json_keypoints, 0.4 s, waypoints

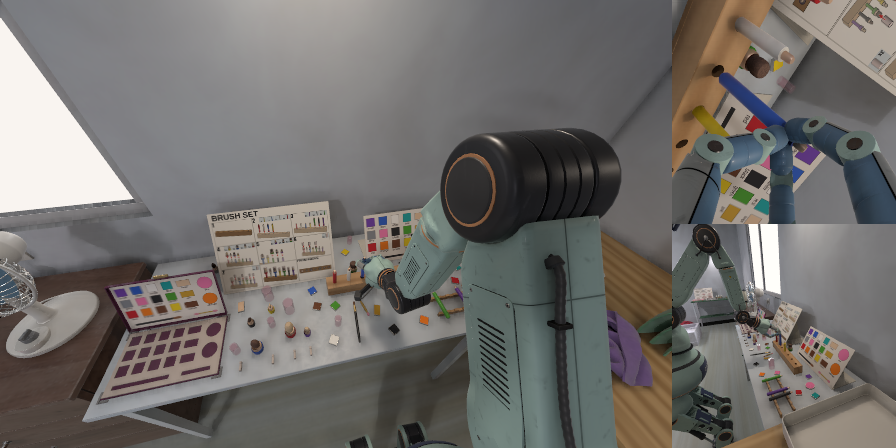R 496 2 134, 82 9 -57, 56 5 82, 2, tips 0 -5 145, 10 3 147, -10 3 146. Base. Camera 55 193 730, 73 -15 -67, -20 -98 0
{"arm": {"points": [397.5, -8.3, 202.0, 489.6, 1.5, 124.9, 502.0, 2.6, 143.0], "thumb": [0.0, -5.1, 144.5], "index": [10.4, 3.2, 146.5], "middle": [-10.4, 3.5, 146.3]}, "base": [0.0, 0.0, 0.000]}

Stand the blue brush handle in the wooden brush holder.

{"arm": {"points": [403.6, -13.1, 185.6, 496.4, -2.6, 109.6, 507.7, -1.8, 126.1], "thumb": [0.0, -0.6, 142.1], "index": [-1.6, -1.4, 139.6], "middle": [1.6, 0.2, 140.2]}}
